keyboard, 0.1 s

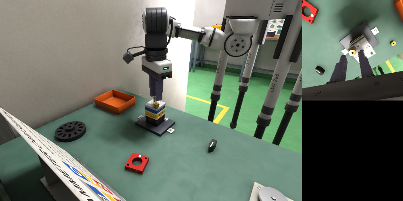R 13 250 508, 1 100 0, -48 0 88, 27. Base. Camera 390, -1 47 88, 100 1 0

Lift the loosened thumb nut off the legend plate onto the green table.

> e13
